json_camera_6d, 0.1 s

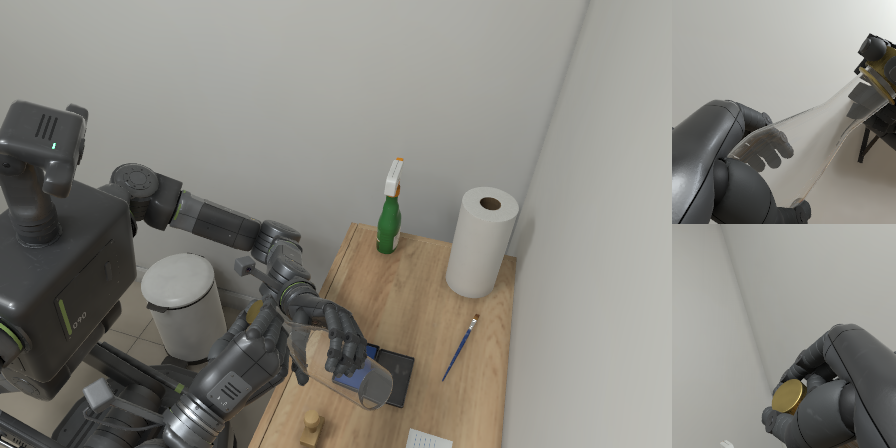R -94 103 632, 18 -55 81, 75 -46 -48, 3, tips 18 33 123, 17 55 123, 6 46 61, -10 41 58, -21 41 52. L -23 196 665, 0 76 -65, -73 44 52, 40, tips 16 -18 123, 21 -74 124, 4 -72 125, -12 -76 121, -27 -83 109. Camera 1666, 0 -74 -67
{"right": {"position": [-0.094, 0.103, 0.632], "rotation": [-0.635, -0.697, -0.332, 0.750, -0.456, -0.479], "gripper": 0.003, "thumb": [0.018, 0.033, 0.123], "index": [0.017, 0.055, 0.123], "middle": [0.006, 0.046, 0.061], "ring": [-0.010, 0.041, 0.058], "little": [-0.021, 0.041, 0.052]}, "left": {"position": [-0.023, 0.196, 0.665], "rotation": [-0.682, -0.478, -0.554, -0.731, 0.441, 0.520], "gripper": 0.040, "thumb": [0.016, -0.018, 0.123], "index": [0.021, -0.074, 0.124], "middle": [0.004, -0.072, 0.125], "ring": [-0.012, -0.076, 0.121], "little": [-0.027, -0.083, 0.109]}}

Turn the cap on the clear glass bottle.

{"right": {"position": [-0.097, 0.104, 0.634], "rotation": [-0.664, -0.677, -0.316, 0.747, -0.586, -0.315], "gripper": 0.000, "thumb": [0.019, 0.065, 0.108], "index": [0.022, 0.031, 0.109], "middle": [0.006, 0.045, 0.063], "ring": [-0.011, 0.042, 0.057], "little": [-0.021, 0.041, 0.051]}, "left": {"position": [-0.022, 0.196, 0.666], "rotation": [-0.683, -0.481, -0.551, -0.731, 0.438, 0.524], "gripper": 0.025, "thumb": [0.017, -0.050, 0.115], "index": [0.020, -0.055, 0.120], "middle": [0.004, -0.061, 0.121], "ring": [-0.012, -0.071, 0.120], "little": [-0.027, -0.081, 0.109]}}
